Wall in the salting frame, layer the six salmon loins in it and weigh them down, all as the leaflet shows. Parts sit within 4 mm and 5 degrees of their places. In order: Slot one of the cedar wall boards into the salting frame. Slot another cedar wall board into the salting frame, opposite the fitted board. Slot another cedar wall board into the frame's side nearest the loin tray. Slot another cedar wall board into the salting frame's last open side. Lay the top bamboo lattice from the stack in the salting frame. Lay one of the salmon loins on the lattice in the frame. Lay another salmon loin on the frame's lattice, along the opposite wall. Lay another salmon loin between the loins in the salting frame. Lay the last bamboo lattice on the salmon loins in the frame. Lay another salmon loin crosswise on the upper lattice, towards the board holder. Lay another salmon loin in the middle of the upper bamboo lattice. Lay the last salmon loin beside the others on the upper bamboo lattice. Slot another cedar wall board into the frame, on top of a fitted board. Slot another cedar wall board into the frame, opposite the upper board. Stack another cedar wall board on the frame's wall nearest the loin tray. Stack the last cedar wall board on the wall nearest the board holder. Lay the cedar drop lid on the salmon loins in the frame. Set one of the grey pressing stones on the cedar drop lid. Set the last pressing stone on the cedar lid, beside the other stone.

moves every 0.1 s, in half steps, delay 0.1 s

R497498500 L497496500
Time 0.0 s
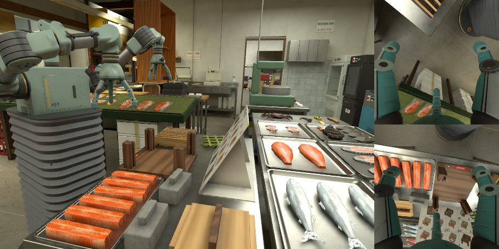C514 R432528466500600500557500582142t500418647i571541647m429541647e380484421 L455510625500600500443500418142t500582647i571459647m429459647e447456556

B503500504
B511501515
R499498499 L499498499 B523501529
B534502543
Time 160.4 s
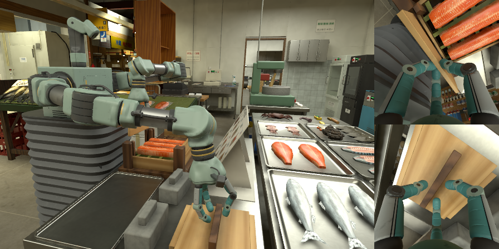C514 R522586380520597490405522522040t500472647i524514647m476514647e440519395 L449553497499600491597499476005t500515646i506495644m493495644e488498561

L496518504
L497522506
L501520511
L501518511503500500500
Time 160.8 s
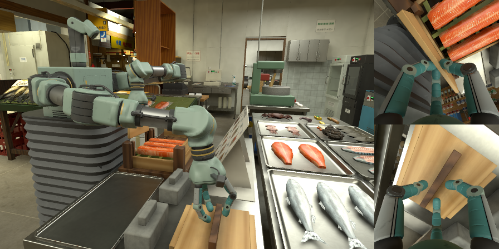C514 R522586380520597490405522522040t500472647i524514647m476514647e440519395 L448557498502599489597496476005t500515646i506495644m493495644e488500560

L500514508506500497500
L499514504508500497500
L497514500508500497500
L497520500510500498500
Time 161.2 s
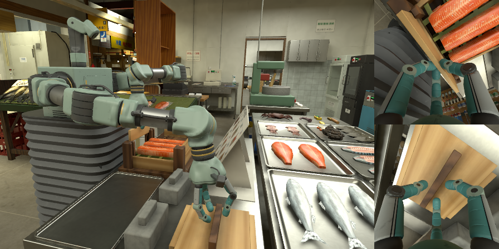C514 R522586380520597490405522522040t500472647i524514647m476514647e440519395 L449560499503600492597495475005t500515646i506495644m493495644e489501560

L497528497510500498500
L497540497
L497550497504500498500
L497550497
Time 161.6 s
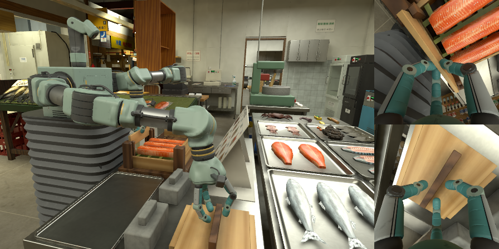C514 R522586380520597489405522522040t500472647i524514647m476514647e440519395 L449565498503600497597496475005t500515646i506495644m493495644e489502556

L497544500
L497530500t500488494i497505497m503505497
L496516502t500501500i499500500m500500501
Lt500502500i501499500m499499500
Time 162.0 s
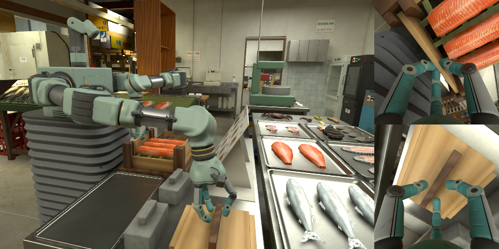C514 R522586380520597490405522522040t500472647i524514647m476514647e440519395 L449572498504600497597496475005t500515646i506494644m493494644e489508554

Lt500503500i503499500m497499500
Lt500503500i504499500m496499500
Lt500504500i508497501m494498501
Li508497502m493497502
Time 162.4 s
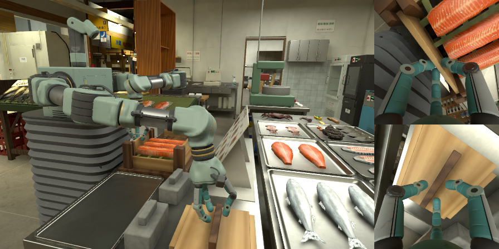C514 R522586380520597490405522522040t500472647i524514647m476514647e440519395 L448573497504600497597496475012t500519647i509493644m490493644e489508554

Lt500501500
Li504499501m496498501
Lm497499501
hold
hold
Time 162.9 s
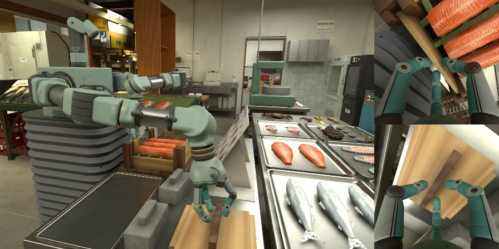C514 R522586380520597490405522522040t500472647i524514647m476514647e440519395 L448573498504600497597496475024t500521647i517490646m483490646e489508554

Li501500500
hold
L499498504
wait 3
L497478503500502500500
L499458504500504500500
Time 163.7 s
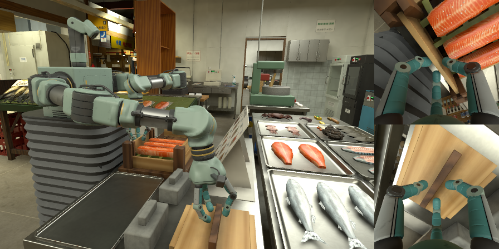C514 R522586380520597490405522522040t500472647i524514647m476514647e440519395 L448573498504600497597496475025t500521647i518490646m483490646e489508554

L505438515500516500500
L511430532501530499500
L521440554503540500500
L529456572503546500500
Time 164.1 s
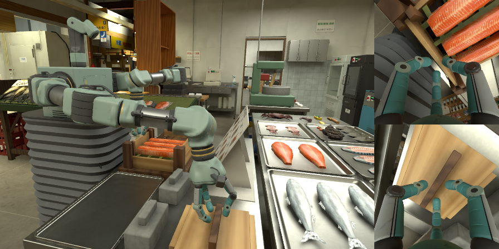C514 R522586380520597490405522522040t500472647i524514647m476514647e440519395 L449565500504600497595496468025t500521647i518490646m483490646e489502557

L538476589503546500500
L546490601503548500500
L547502611503546500500
L551510617503548500500
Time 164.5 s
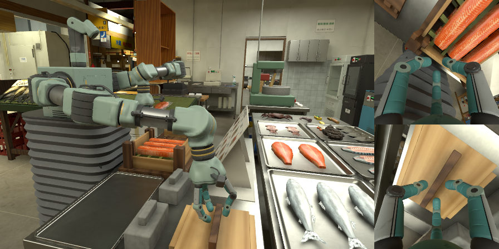C514 R522586380520597490405522522040t500472647i524514647m476514647e440519395 L455559513503600498583496444025t500521647i518490646m483490646e487496575

L552514621503548500500
L554516622503548500500
L554516622503548500500
L552518621503546500500
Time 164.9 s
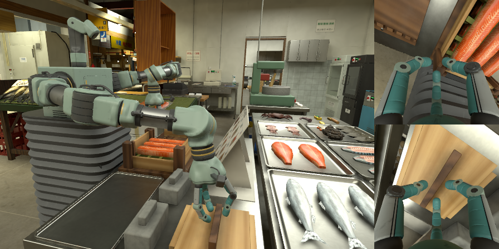C514 R522586380520597489405522522040t500472647i524514647m476514647e440519395 L464562532503600498565497424025t500521647i518490646m483490646e479496601

L552518621503548500500
L552518621503548500500
L554516622503548500500
L554516622503548500500m499500500
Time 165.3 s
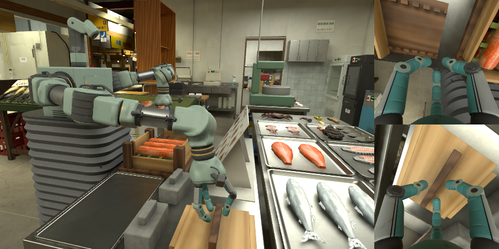C514 R522586380520597489405522522040t500472647i524514647m476514647e440519395 L474565552502600499542498409025t500521647i518490646m483490646e465499622

L552518621503548500500
L551520617503548500500
L550524611503548500500
L547530605503548500500
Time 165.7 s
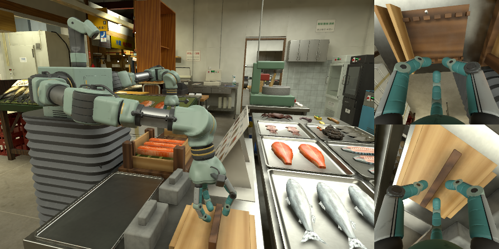C514 R522586380520597489405522522040t500472647i524514647m476514647e440519395 L483568572501600499517499401025t500521647i518490646m482490646e452504636

L541540594503548500500
L535550581503546500500
L524552557501540499500e488510508
L514548535500530500500e499506501
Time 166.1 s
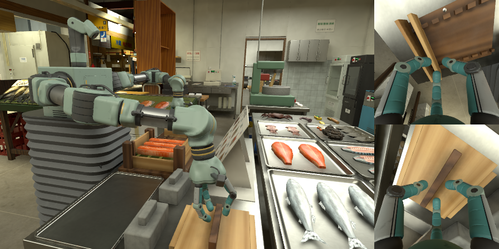C514 R522586380520597489405522522040t500472647i524514647m476514647e440519395 L490575588500600500490500401025t500521647i518490646m482490647e444508641

L505530515500518500500
L500514506
hold
hold
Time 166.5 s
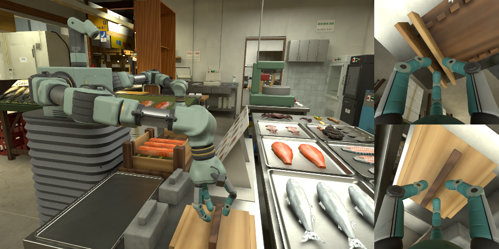C514 R522586380520597489405522522040t500472647i524514647m476514647e440519395 L493582593500600500476500403025t500521647i518490646m482490647e443509642

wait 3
L498496496
hold
hold
L497496497
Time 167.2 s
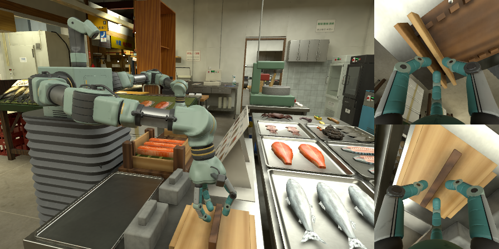C514 R522586380520597489405522522040t500472647i524514647m476514647e440519395 L493581593500600500476500403025t500521647i518490646m482490647e443509642

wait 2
L496512499501500499500
L496526499
L496538499
L497538500
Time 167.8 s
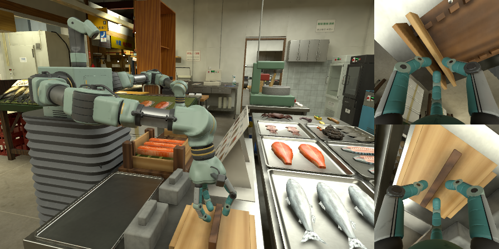C514 R522586380520597489405522522040t500472647i524514647m476514647e440519395 L492583592500600500476500403025t500521647i518490646m482490647e444509642

L497526500
hold
hold
Lt500495500i497502500m504502500
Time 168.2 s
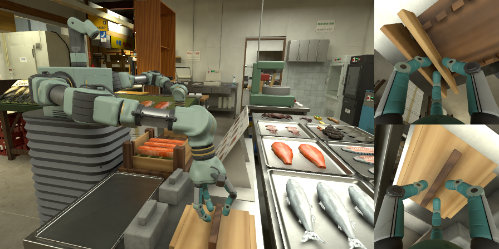C514 R522586380520597489405522522040t500472647i524514647m476514647e440519395 L492589593500600500476501403025t500521647i518490646m482490646e445511641

L499498499i496502500
Lt500495500i496502500m504502500
Lt500495500i496502500m504502500
L497496497t500499500i496502500m504502500
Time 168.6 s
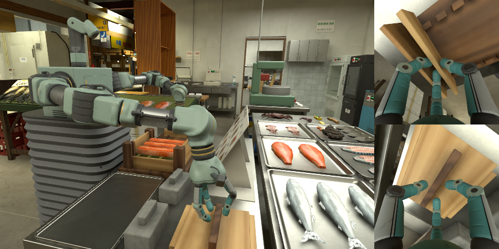C514 R522586380520597489405522522040t500472647i524514647m476514647e440519395 L492589592500600500476500403018t500516647i515492647m485491647e445511641

Lt500494497i493504496m507504496
Lt500485491i482511488m518511488
Lt500477486i476515481m525515481
Lm520514483
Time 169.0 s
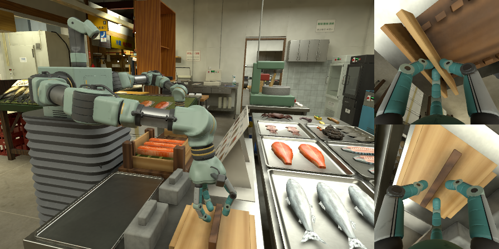C514 R522586380520597489405522522040t500472647i524514647m476514647e440519395 L492589592500600500476500403008t500514646i508493644m492493644e445511641

Lt500478486i481514483m519514483
Lt500478486i480515483m519515483
Lt500477486m520515483
Lt500476485i479516481m521516481
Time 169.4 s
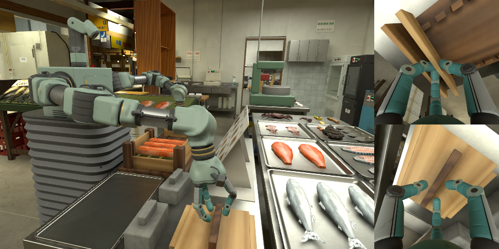C514 R522586380520597489405522522040t500472647i524514647m476514647e440519395 L492589592500600500476500403004t500513645i506493643m495493643e445511641

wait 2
L497476500
L497450500
L499412499
L497386492
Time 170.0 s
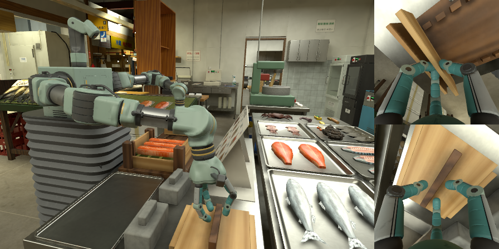C514 R522586380520597489405522522040t500472647i524514647m476514647e440519395 L492584592500600500476500403004t500513645i505493643m495493643e444510641

L491378468
L484388437500500503500
L479412405e560444452
L475434382502500504500
